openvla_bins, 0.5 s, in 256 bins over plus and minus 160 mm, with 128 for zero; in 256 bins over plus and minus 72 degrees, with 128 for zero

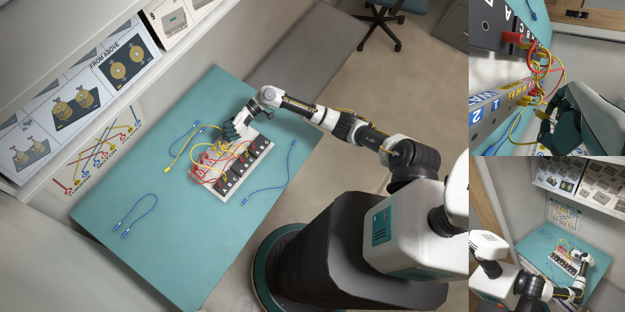R -50 -94 1314, -88 17 44, -6 88 -47, 1, tips 18 34 107, 19 57 108, 7 44 66, -10 42 58, -21 41 53. Base. Camera 1272, 5 -41 -91

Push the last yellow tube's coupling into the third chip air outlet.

119 138 153 134 121 131 0 128 128 128 128 128 128 128 128 128 128 128 128 128 128 128 128 128 128
